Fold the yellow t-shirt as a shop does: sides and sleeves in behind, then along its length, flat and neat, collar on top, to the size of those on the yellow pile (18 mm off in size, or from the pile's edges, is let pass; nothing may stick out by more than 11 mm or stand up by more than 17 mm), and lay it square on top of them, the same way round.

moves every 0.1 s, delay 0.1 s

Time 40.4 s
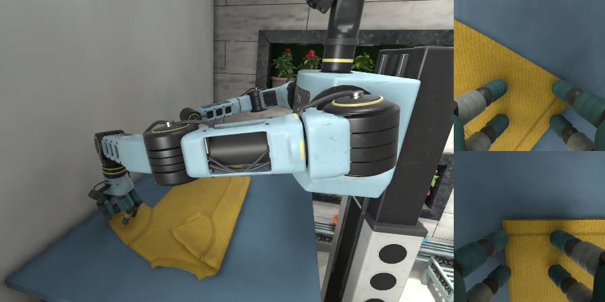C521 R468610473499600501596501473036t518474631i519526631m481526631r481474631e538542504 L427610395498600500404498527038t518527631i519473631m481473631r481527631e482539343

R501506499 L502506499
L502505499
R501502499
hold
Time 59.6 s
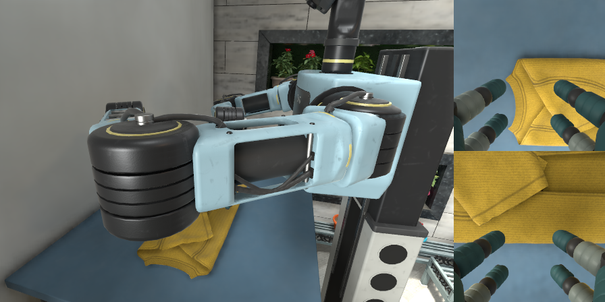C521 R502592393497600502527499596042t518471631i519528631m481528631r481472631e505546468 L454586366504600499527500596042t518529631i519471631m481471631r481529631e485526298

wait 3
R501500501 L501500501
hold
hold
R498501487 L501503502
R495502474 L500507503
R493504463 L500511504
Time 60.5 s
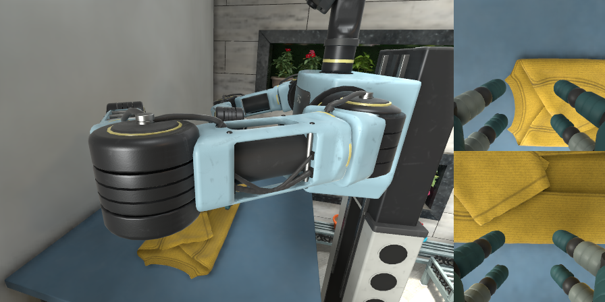C521 R501592390497600501527499596042t518471631i519528631m481528631r481472631e504546465 L454587367503600499527500596042t518529631i519471631m481471631r481529631e485526298

R492504460 L500512504
R492505460500500500500 L500513504
R493506463 L501513503501500500500
R494507465 L501513503
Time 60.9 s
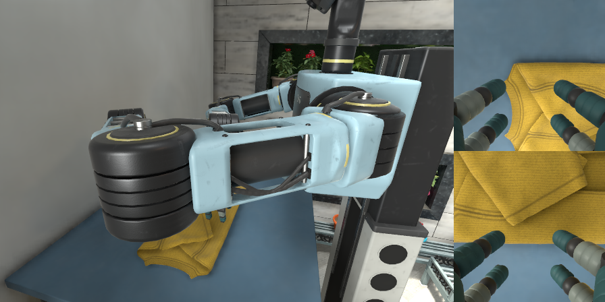C521 R499594380497600502527499596042t518471631i519529631m481528631r481472631e501546456 L454590367504600499527500596042t518529631i519471631m481471631r481529631e485528299

R494507468500500501500 L501513503
R494507471 L501513503
R494508474500500501500 L501513502
R495509478 L502513502501500500500
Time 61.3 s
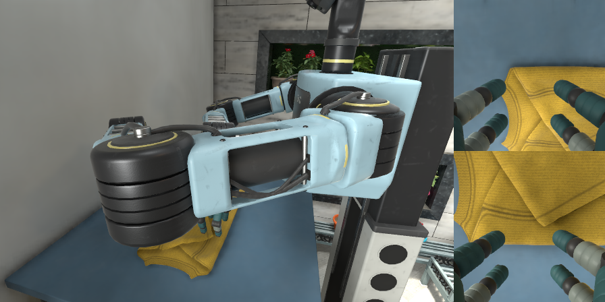C521 R496596370497600503527498596042t518471631i519529631m481528631r481472631e500546445 L454594368504600500527499596042t518529631i519471631m481471631r481529631e484530300

R496509480500500500500 L502513501
R496510482 L503514501
R496511483500500500500 L504514500
R496512485 L505514501
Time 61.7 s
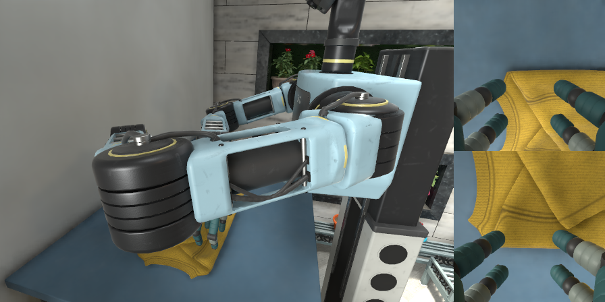C521 R494600362498600504527497596042t518471631i519529631m481528631r481472631e500547437 L454599368504600501527498596042t518529631i519471631m481471631r481529631e485532300

R497513487 L505513501
R497513490 L505513500
R498513492 L506513500
R499510495 L505510500
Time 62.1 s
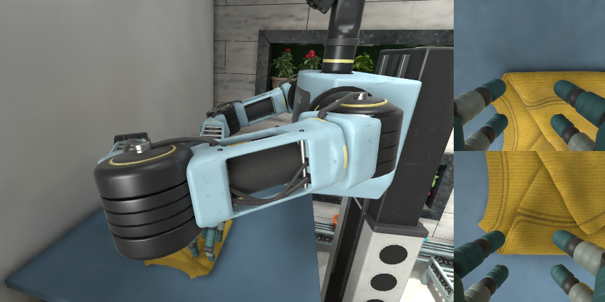C521 R493604359498600504527497596042t518471631i519529631m481528631r481472631e501548433 L455604368504600501527498596042t518529631i519471631m481471631r481529631e485534300

hold
hold
hold
hold
R500501501 L501501501
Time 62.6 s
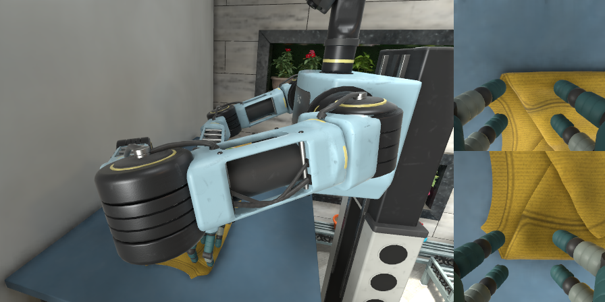C521 R492606358497600503527497596042t518471631i519529631m481528631r481472631e502548432 L456605368504600501527498596042t518529631i519471631m481471631r481529631e485534300

R500504501 L501503501
R500506501 L501506501
R500508501 L501508501
R500509501 L502509501
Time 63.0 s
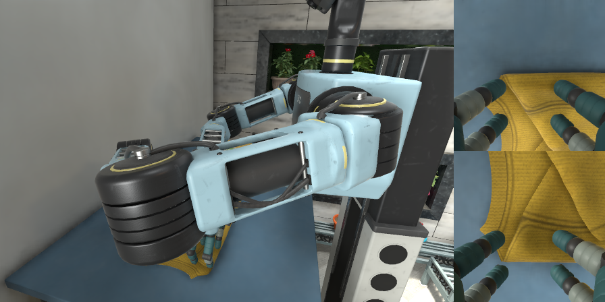C521 R492607358497600503527497596042t518471631i519529631m481528631r481472631e502549432 L456607368504600501527498596042t518529631i519471631m481471631r481529631e485535300

R500509501 L502510501
R500510501 L502509501
R500509501 L501509501
R500509501 L501508501
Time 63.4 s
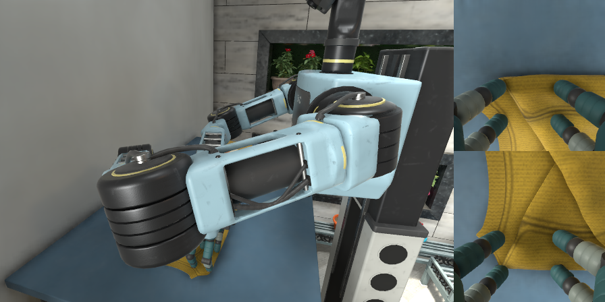C521 R492610358498600503527497596042t518471631i519529631m481528631r481472631e502550432 L456610368504600501527498596042t518529631i519471631m481471631r481529631e485537301

R500507501 L501507501
hold
hold
Rm500501500r500499500 Lt501500500i500499500
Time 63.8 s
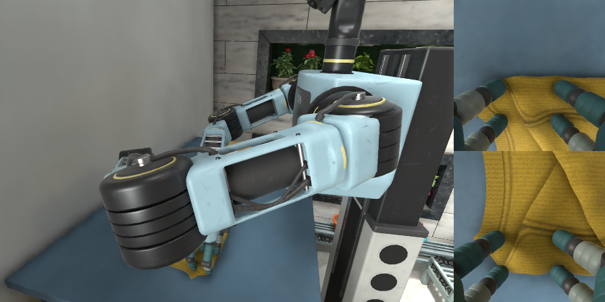C521 R492612358498600503527497596042t518471631i519528631m481528631r481472631e503551432 L456612368504600501527498596042t518529631i519471631m481471631r481529631e485537301

R500502501
Ri500501500 L501501501500500500500
hold
Rt500501500i500499500r500501500 Li500501500m500501500r500499500
R501502502t500505499i500493499m500494499r500506499 L501501501t500495499i500508498m500508498r500491498
R501502503t500509498i500487497m500488498r500513497 L501501502t500489498i500517496m500517496r500483496
R501502504t500515496i500478493m500478494r500521494 L501501503t500482495i500527491m500527491r500473490
R501501504t500517495i500475491m500475492r500524492 Lt500481494i500527489m500527489r500473489
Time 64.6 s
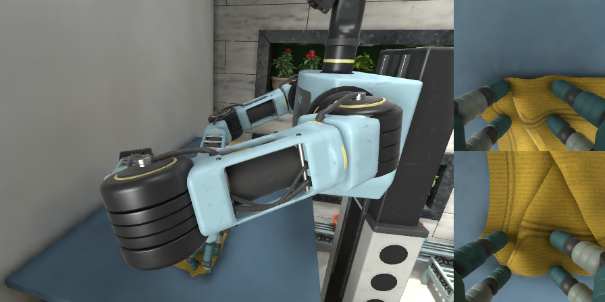C521 R492612358498600504527497596028t518477630i519521630m481522630r481479629e503551432 L456612369504600501527498596025t519522629i519481629m481482629r481518629e485537301

Rt500511497i500483495m500483495r500516495 L502500503t500488496i500516494m500515494r500484494
R502500503i500494499m500493499r500506499 L502499503t500495500i500505500m500507499r500493499
R502499503t500499501i500502502m500499501r500500501 L502499504t500498501i500500502m500502501r500498501
R502499504t500495503i500509504m500506503r500493503 L502499504t500503503i500493504m500495503r500506503
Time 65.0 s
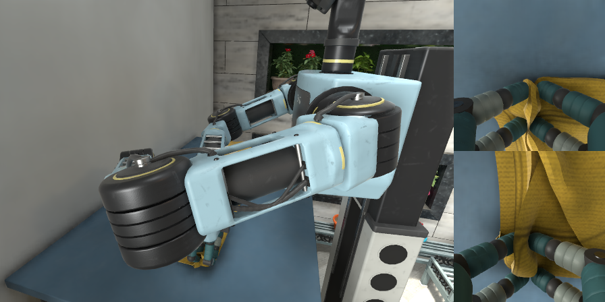C521 R492612359497600503527497596002t518488627i519506626m481509627r481492627e502551433 L457612369504600501527498596004t519513628i519493626m481491627r481508626e485538302

R502500504t500492503i500513505m500511504r500489504 L502500504t500507503i500488504m500489504r500512504
R502500504t500495503i500510504m500510504 Lt500506503i500490504m500490504r500511504
Rt500497502i500507503m500509503r500494502 L502500503i500493503m500492503r500507503
R501501504i500504502m500505502r500498501 L502501503i500498501m500499501r500502501
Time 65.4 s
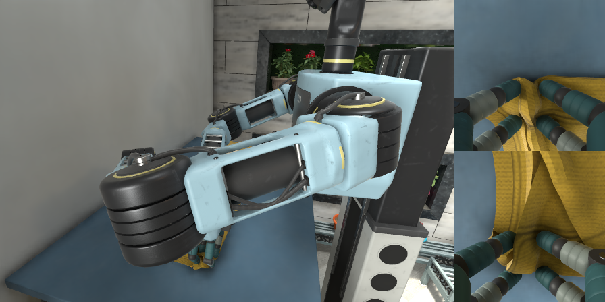C521 R492612360497600503527498596018t518482631i519515630m481515630r481483630e502551434 L457612370504600501527498596018t519517630i519483630m481482631r481517630e485537302

R501501504t500505499i500493499m500494499r500509498 L502501504t500496499i500507498m500508498r500493498
R501502505t500511496i500484494m500484495r500518494 Lt500491497i500515495m500516495r500485495
Rt500517492i500475488m500476489r500526488 L501501504t500486494i500523490m500523490r500478490
R502501504t500516493i500477488m500477488r500523488 L501501503t500483492i500525487m500525486r500476487
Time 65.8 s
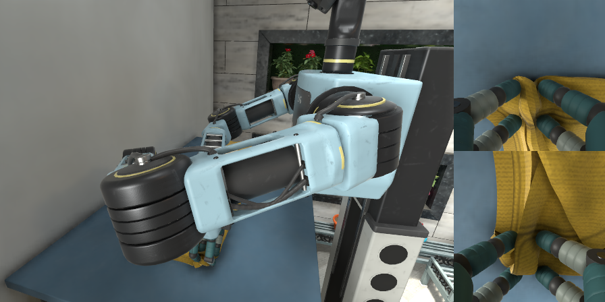C521 R492612361497600503527497596003t518488629i519507628m481508628r481492628e502551435 L457612371504600501527498596006t519512629i519490629m481491629r481509628e484538303

R502500503t500512495i500484492m500482491r500518491 L502500503t500486494i500520489m500520489r500481490
R502500503t500514494i500481490m500479489r500521489 L502500503t500485493i500522487m500522487r500478488
R502500504t500517492i500477486m500476485r500525485 L502500504t500483492i500525485m500524485r500476486
Ri500476485m500475484r500526484 L502500504m500525484r500475485
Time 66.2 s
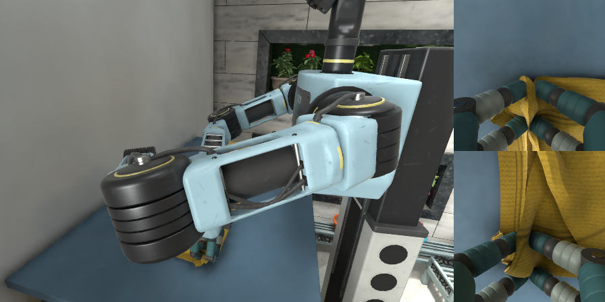C521 R493612362497600503527497596001t518489629i519506628m481507628r481492628e502551436 L457612372504600501527498596002t519510628i519492628m481492628r481508628e484538303

R501500504t500518491m500474484 Li500526484m500526484
R501500503 L501500503
hold
hold
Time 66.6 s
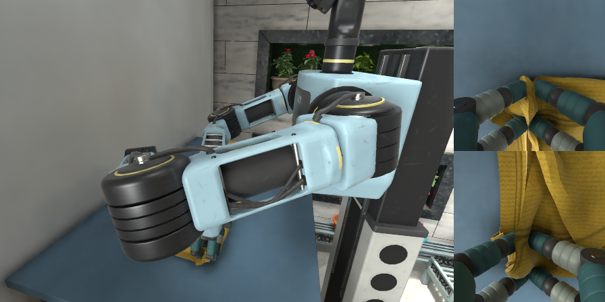C521 R493612362497600503527497596001t518489629i519506628m481507628r481492628e502551436 L458612373504600501527498596002t519510628i519492628m481492628r481508628e484538304

Lt500483491
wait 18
R502495503 L502495503
R502490506 L503490505
R503484508 L503484508499500500500
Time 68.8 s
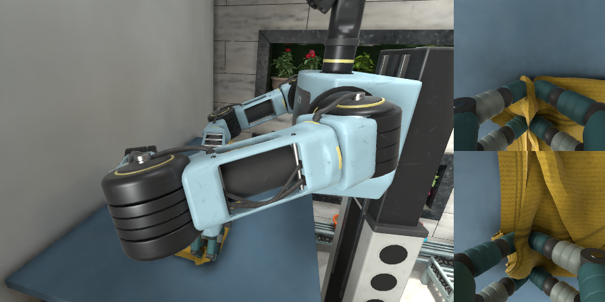C521 R493611363497600503527497596000t518489629i519506628m481507628r481492628e502551437 L458611373504600501527498596002t519510628i519492628m481492628r481508628e484538304

R503482509499500501500 L503482510
R504480511 L504480511e495488509
R504480512499500500500 L504480512499500501500e495489510
R505479513499500500500i500476485m500474483r500527483 L505479513498500501500
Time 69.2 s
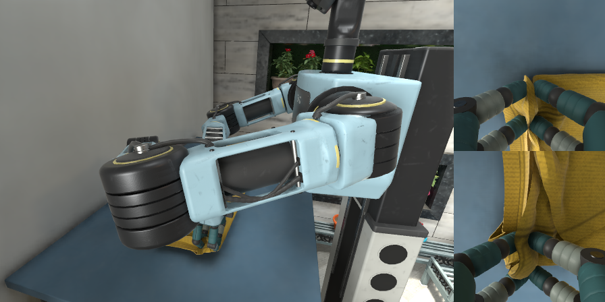C521 R494605366497600502527499596000t518489629i519506628m481507628r481492628e501548441 L459605376504600500527499596002t519510628i519492628m481492628r481508628e483535306

R505479514498500500500e499497516 L505479514
R505478515 L505478516498500500500
R505477517498500501500 L506477517497500500500
R505476519497500501500 L506475519497500501500
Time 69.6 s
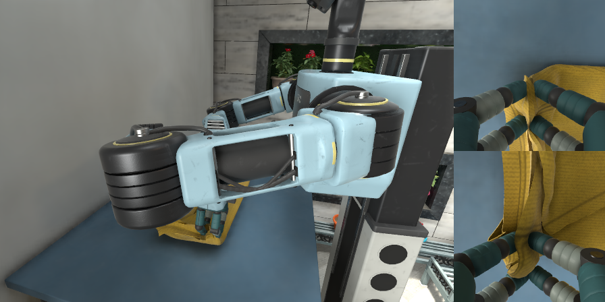C521 R495599370496600500527501596000t518489629i519506628m481507628r481492628e500547446 L460599381503600498527501596002t519510628i519492628m481492628r481508628e481532310

R506475521497500501500 L506474521497501501500
R507474523497500500500 L507474523497500501500
R507474524497500500500 L508474524496500501500
R507475525497500500500 L508475525496500501500
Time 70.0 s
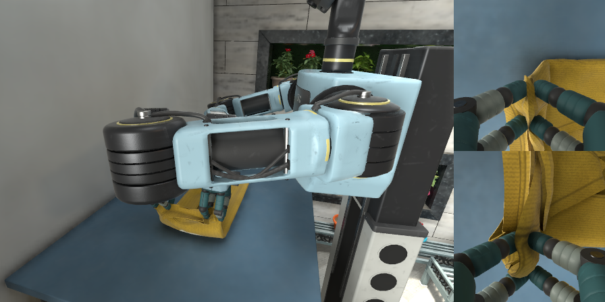C521 R497591377495600496527505596000t518489629i519506628m481507628r481492628e501545454 L462591387502600495527505596002t519510628i519492628m481492628r481508628e480528316

R507475525497500501500 L508474526
R508476526497500501500 L508476526497500501500
R508477525497500501500 L508477525497501501500
R508479525497500500500 L508479525496500501500
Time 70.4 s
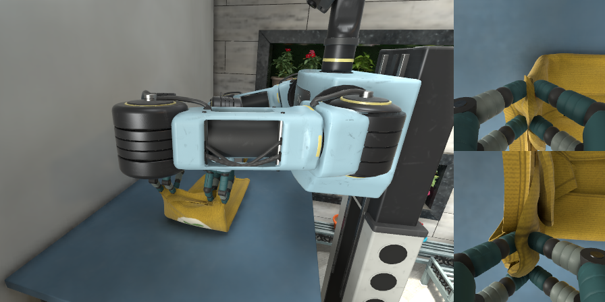C521 R499584384494600493527508596000t518489629i519506628m481507628r481492628e502543461 L463584394501600492527508596002t519510628i519492628m481492628r481508628e479525323

R507480524497500500500 L508479524496500501500
R507481524497500501500 L508480525496500501500
R507481524497500501500 L508481525496500501500
R508482525496499501500 L508482525496501501500
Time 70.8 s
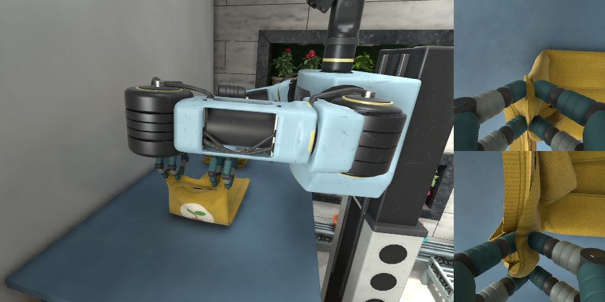C521 R501577392493599489527513596000t518489629i519506627m481507628r481492628e505541472 L466577402500599487527513595002t519510628i519492628m481492628r481508628e479521334

R508482525496499501500 L508482525496501502500
R508483525496500501500 L508483525496500502500
R507484525497500501500 L508484525496500502500
R507485526497500501500 L508484525496500502500
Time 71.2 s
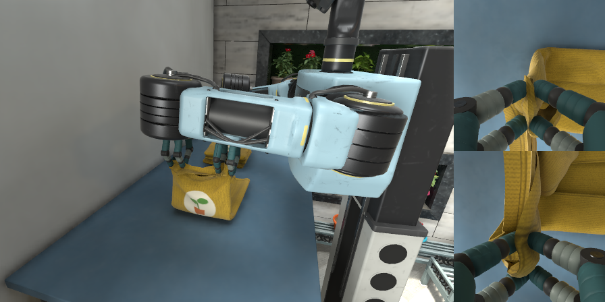C521 R503572400491598484526518595000t518489629i519506627m481507628r481492628e510539481 L468572410499598482527517595002t519510628i519492628m481492629r481508628e481519344

R507486524497500500500 L508486524496500501500
R506490518 L506489518
R504494510499500500500 L504494510
L502497503
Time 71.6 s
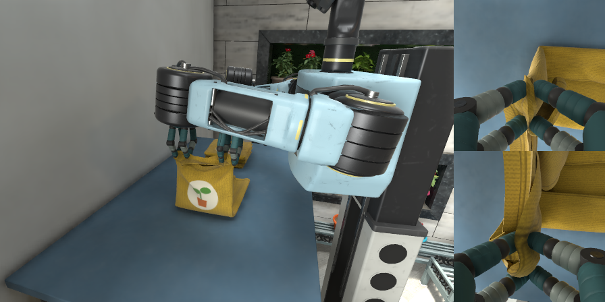C521 R505569406491598481526521594000t518489629i519506627m481507628r481492628e515538488 L470569417498598479527521594002t519510628i519492628m481492629r481508628e484517353

hold
hold
hold
hold
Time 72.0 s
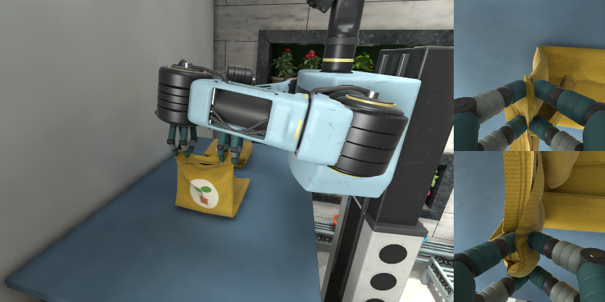C521 R505568406491598481526520594000t518489629i519506627m481507628r481492628e515538489 L470568417498598479527521594002t519510628i519492628m481492629r481508628e485517353

hold
R501500498
R501499497
L501499498
hold
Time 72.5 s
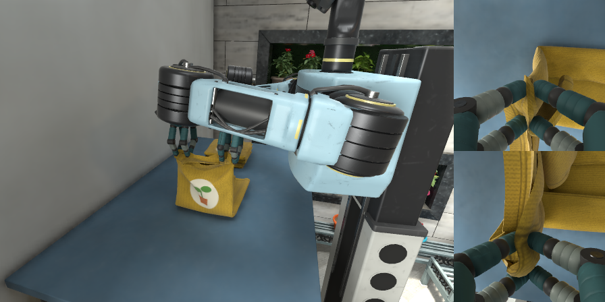C521 R505568406491598481526520594000t518489629i519506627m481507628r481492628e515538488 L470568417498598479527521594002t519510628i519492628m481492629r481508628e485517353

L501499498
R501500499
hold
hold
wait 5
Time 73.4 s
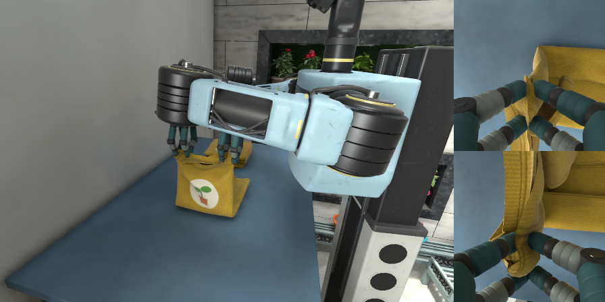C521 R505568406491598481526520594000t518489629i519506627m481507629r481492628e515538488 L470568417498598479527521594002t519510628i519492628m481492629r481508628e485517353

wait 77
R501499498 L500500498
R501499497 L500500497 B500498500
R500499495 L500500495 B500496500
R500500494 L500499494 B499495500
R499500493 L499499493 B499495500
R499500491 L499499491 B499493500
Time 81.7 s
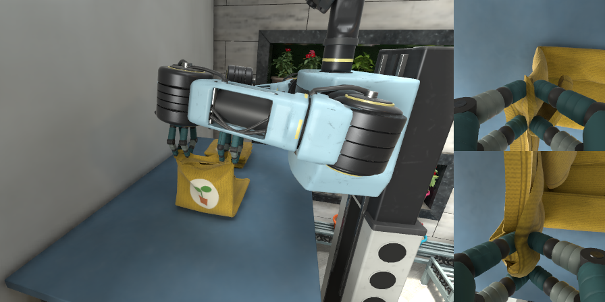C521 R505568406491598481526520595000t518489629i519506627m481507629r481492628e514538489 L470569417498598479527521594002t519510628i519492628m481492629r481508628e484517353

R498499489 L498499488 B499492500
R497499488499500500500 L498500488 B499491500
R498499487 L498500487 B499490500
R498499485 L497499485 B499488500
